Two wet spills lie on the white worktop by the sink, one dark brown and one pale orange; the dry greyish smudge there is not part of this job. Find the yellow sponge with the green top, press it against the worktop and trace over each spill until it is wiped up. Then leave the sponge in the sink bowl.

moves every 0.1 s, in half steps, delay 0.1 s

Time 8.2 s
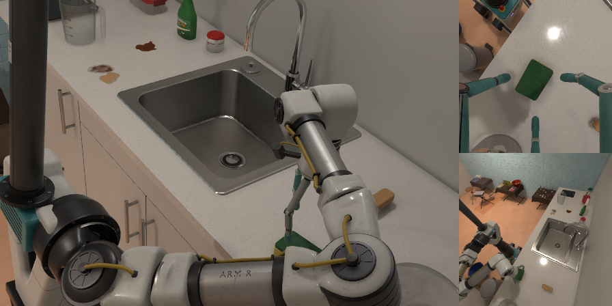C537 R557712469500600500570500572103t500442700i550529700m450529700e553647378

R499516503
R502536504
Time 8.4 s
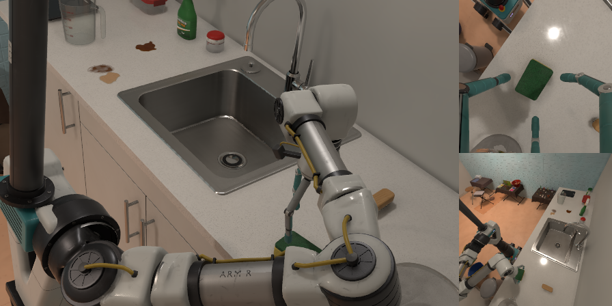C537 R557712469500600500570500572103t500442700i550529700m450529700e553647378

R503550505
R503562505
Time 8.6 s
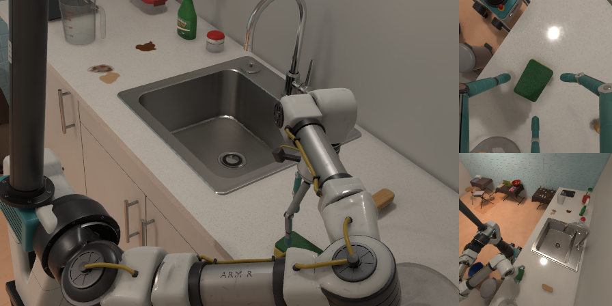C537 R557715469500600500570500572103t500442700i550529700m450529700e553648378

R503564505e508526498
R501560502
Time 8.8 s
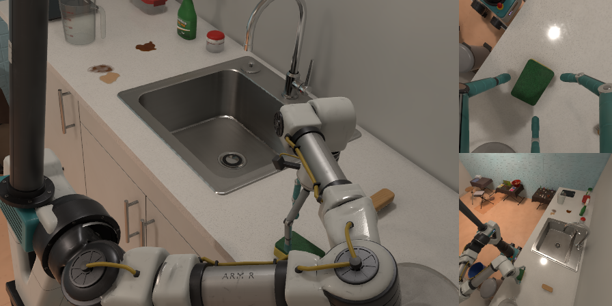C537 R558721470500600500570500572103t500442700i550529700m450529700e554651378

R498554501
R498540501
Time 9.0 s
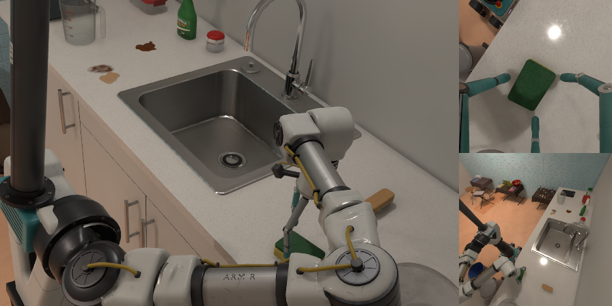C537 R558726470500600500570500572103t500442700i550529700m450529700e555652378

R496528500t500502500i498499500m502499500
R498516501t500508500i493496500m507496500
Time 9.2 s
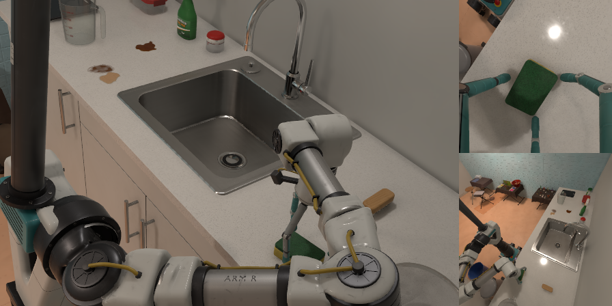C537 R558729470500600500570500572103t500442700i550529700m450529700e555654378

R498508501t500511500i490494500m510494500
Rt500512500i490494500m510494500
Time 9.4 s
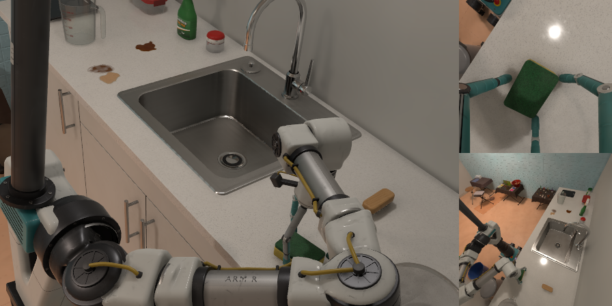C537 R558731470500600500570500572093t500447700i546526700m454526700e556655378

Rt500505500i496498500m504498500
Rt500506499i492496499m508496499
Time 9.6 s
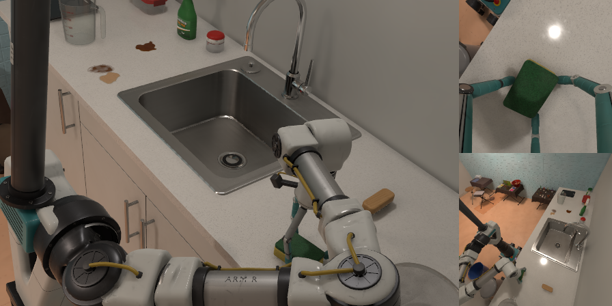C537 R558731470500600500570500572082t500453700i541524700m459524700e556655378

Rt500512498i485491498m515492498
Rt500516498i480488497m519489497
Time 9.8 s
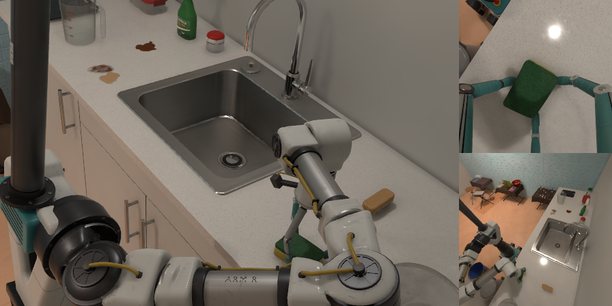C537 R558731470500600500570500572078t500454699i539523699m461523699e556655378

Rt500516498i481489497m518489497
Rt500515498i484490497m516490497
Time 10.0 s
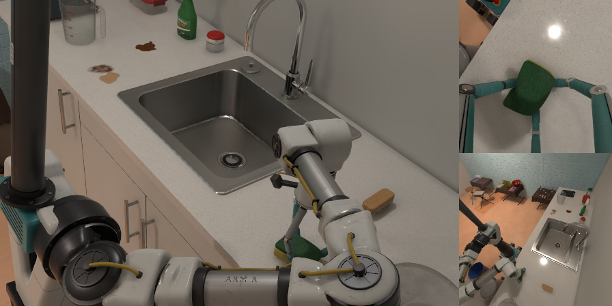C537 R559731470500600500570500572062t500460699i531519699m469519699e556655378

Rt500512499i490493498m511493498
Rt500508499i494495499m506495499
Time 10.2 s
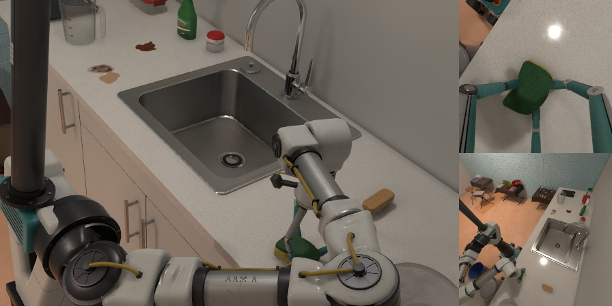C537 R558731470500600500570500572053t500464698i527517698m473517698e556655378

R496494500t500506500i497497500m503497500
R496488500t500505500i498497500m501497500
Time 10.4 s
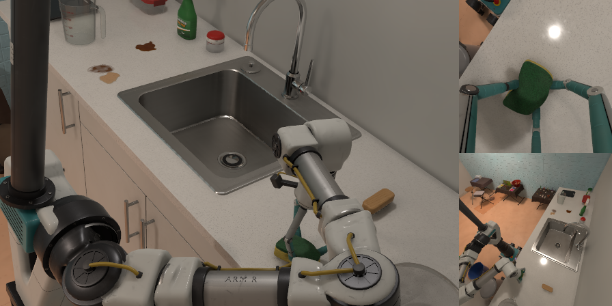C537 R558731470500600500570500572053t500465699i527517698m473517698e556655378

R495470503t500504500i498498500m501498500
R489450505t500504500i498498500m501497500
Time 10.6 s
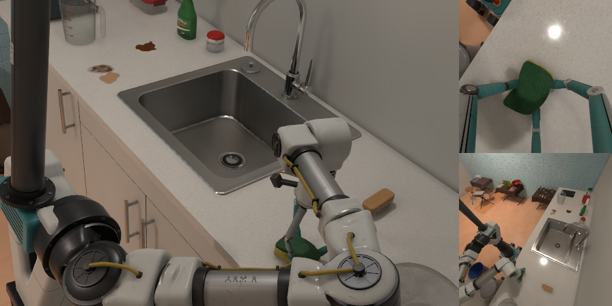C537 R558730470500600500570500572057t500463699i529518699m471518699e556655378

R479428512t500504500i498498500m502497500
R466414521i498497499m502497499e490456520
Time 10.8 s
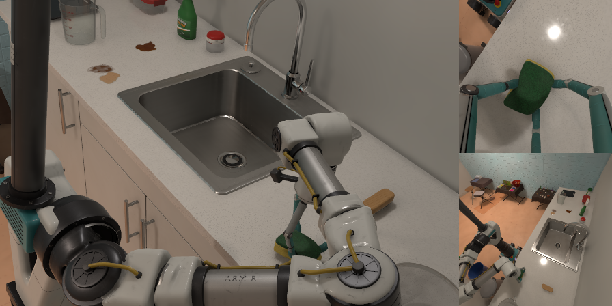C537 R558726470500600500570500572060t500462700i530519700m469519700e555654378

R454408529t500504499i498497499
R446410535m503497499
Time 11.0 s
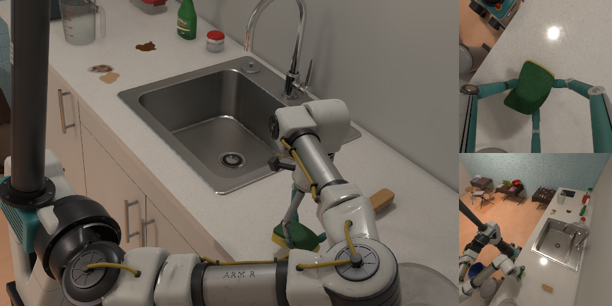C537 R555720472500600500570500572062t500462700i531520700m468519700e555651380

R449428532
R459446526m503497500
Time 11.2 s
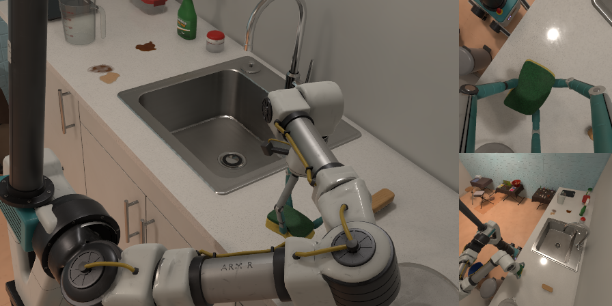C537 R551712475500600500570499572063t500461700i532520700m468520700e554646382

R474466515
hold
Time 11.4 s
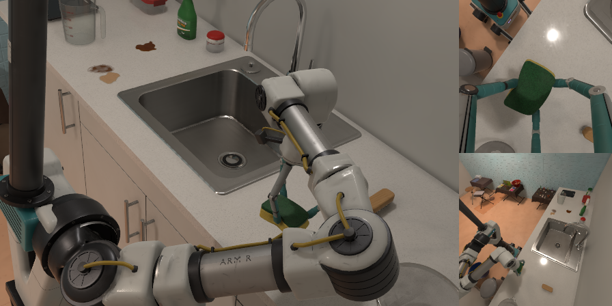C537 R548708477500600500570500572064t500461700i532520700m467520700e553643385

R492492502
hold
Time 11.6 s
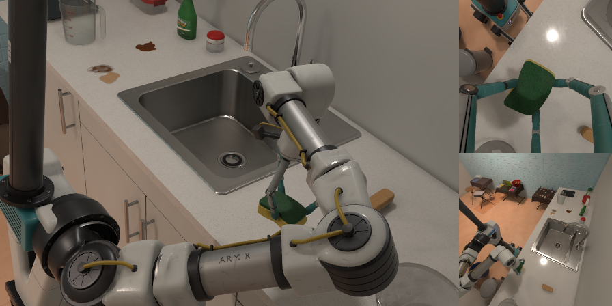C537 R547707477500600500570500572064t500461700i532520700m467520700e552642386

hold
Ri497497500
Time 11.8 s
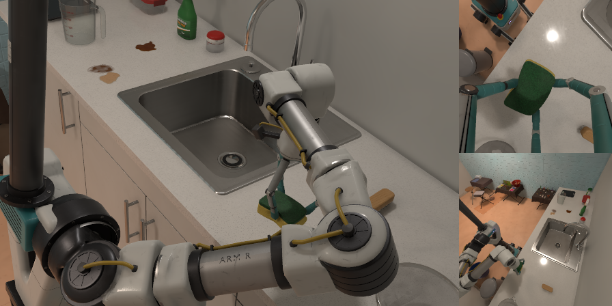C537 R547707477500600500570500572064t500461700i532520700m467520700e552642386

B500504501
B501510501
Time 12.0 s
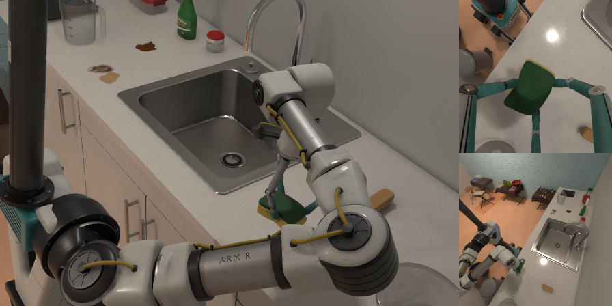C537 R547707477500600500570500572065t500461700i533520700m467520700e552642386

B501517500
B501524500
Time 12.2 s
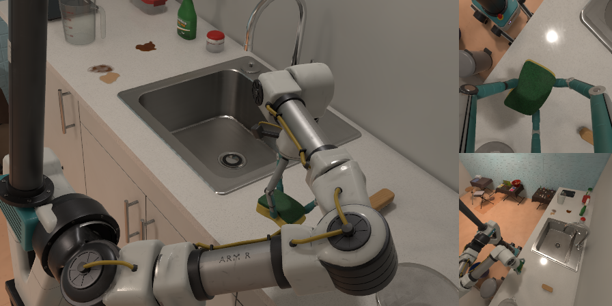C537 R546707479500600500569500572065t500461700i533520700m467520700e552642388

B501531500
B502537500
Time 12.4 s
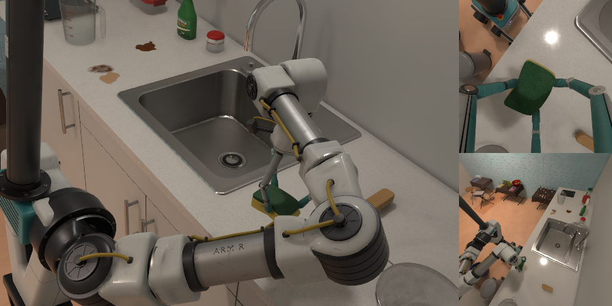C537 R543707483500600500569500572065t500461700i533521700m467520700e549642392

B502542500
B502547500
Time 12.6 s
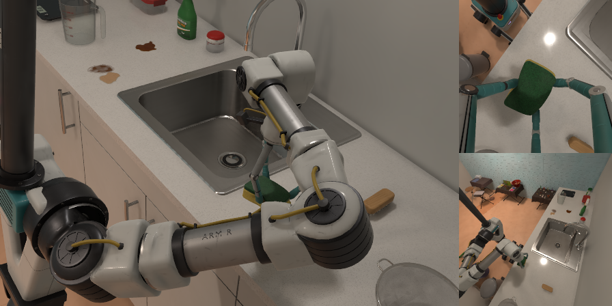C537 R538707491500600500569500572065t500461700i533521700m467520700e545642399

B502552500
B503556500
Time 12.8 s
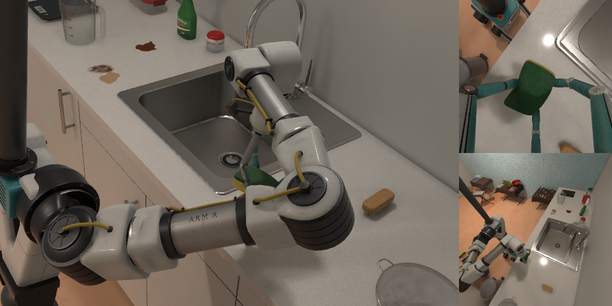C537 R533707499500600500569500572065t500461700i533521700m467520700e540642407

B503561500
B503565501
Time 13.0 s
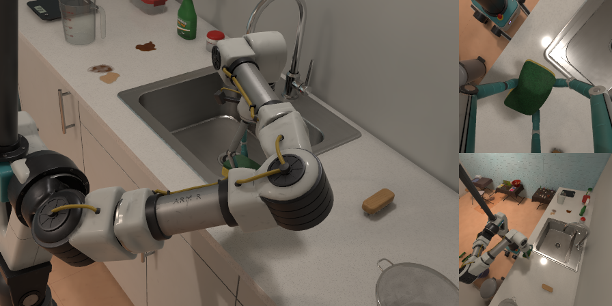C537 R526707509500600500569500572065t500461700i533521700m467520700e534642417

B503569501
B504571500
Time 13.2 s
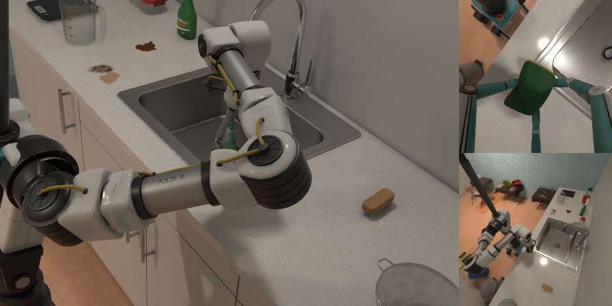C537 R519707521500600500569500572065t500461700i533521700m467520700e526642428

B504573500
B503575500
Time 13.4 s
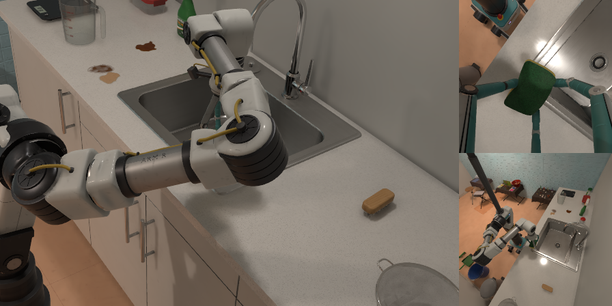C537 R511707534500600500569500572065t500461700i533521700m467520700e519642441

B503576501
B504577501
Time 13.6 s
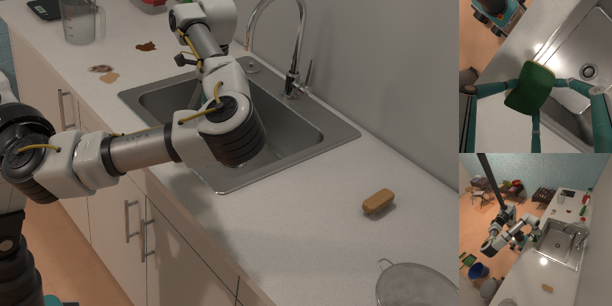C537 R502707547500600500569500572065t500461700i533521700m467520700e510642454

B504576500
B504576500
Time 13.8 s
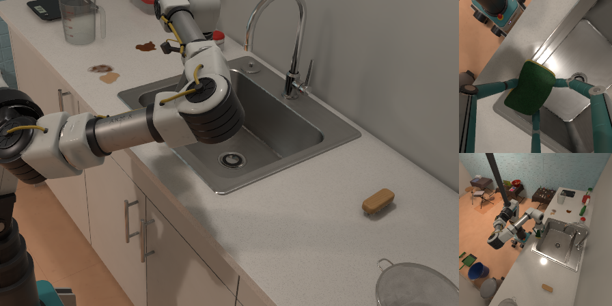C537 R493707561500600500569500572065t500461700i533521700m467520700e502642467

B503575500
B503573501
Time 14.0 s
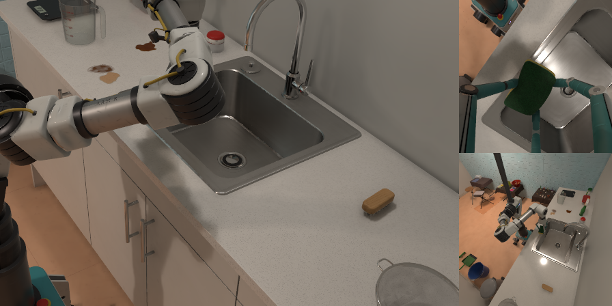C537 R485707574500600500569500572065t500461700i533521700m467520700e493642480

B503570501
B503567500
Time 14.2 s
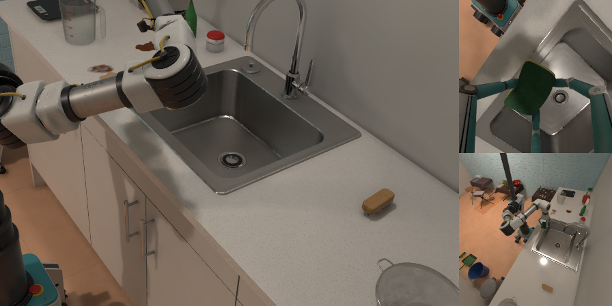C537 R476707587500600500569500572065t500461700i533521700m467520700e484642493

B503564500
B503560500
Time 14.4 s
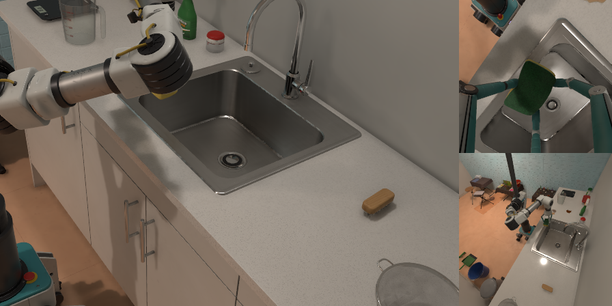C537 R469707599500600500569500572065t500461700i533521700m467520700e477642505

B503556500
B503551500
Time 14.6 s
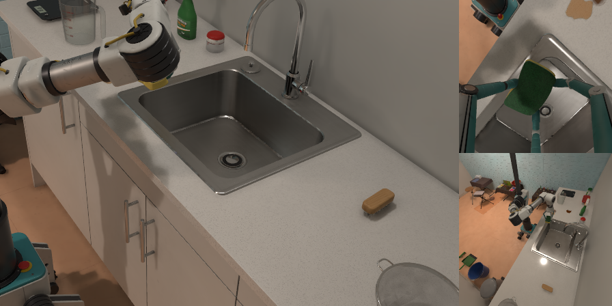C537 R462707609500600500569500572065t500461700i533521700m467520700e470642515

B502545501
B502540501
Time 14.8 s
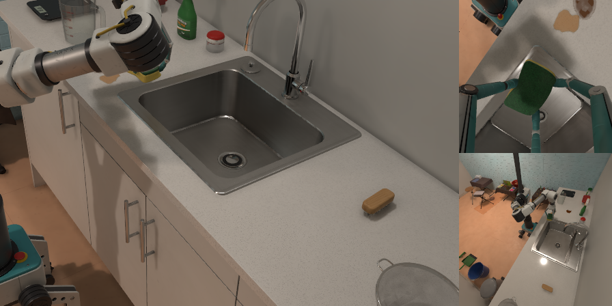C537 R457707618500600500569500572065t500461700i533521700m467520700e464642524

B501534500
B501528500
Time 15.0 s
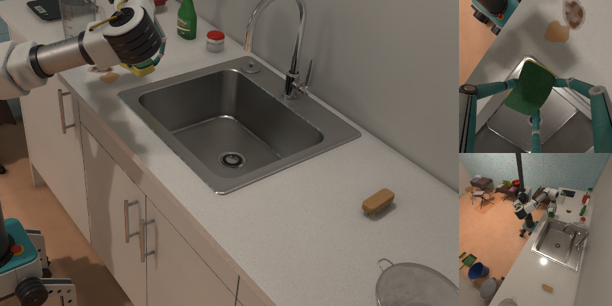C537 R452707625500600500569500572065t500461700i533521700m467520700e459642532

B501521500
B501515500
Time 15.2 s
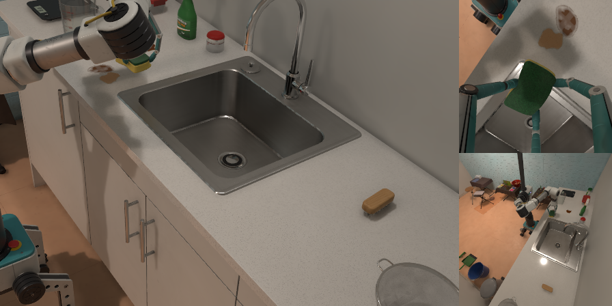C537 R449707629500600500569500572065t500461700i533521700m467520700e456642536

B501508500
hold
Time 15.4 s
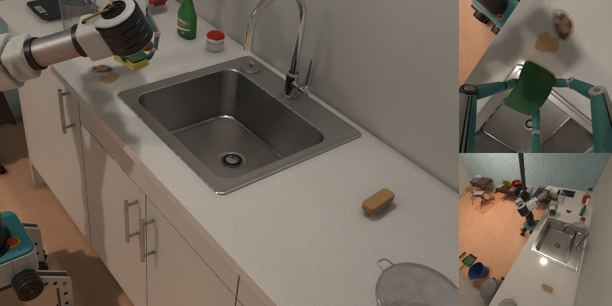C537 R448707632500600500569500572065t500461700i533521700m467520700e454643539

hold
hold
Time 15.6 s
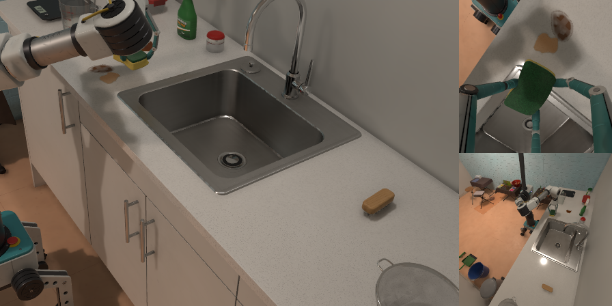C537 R448707632500600500569500572065t500461700i533521700m467520700e454642540

hold
hold
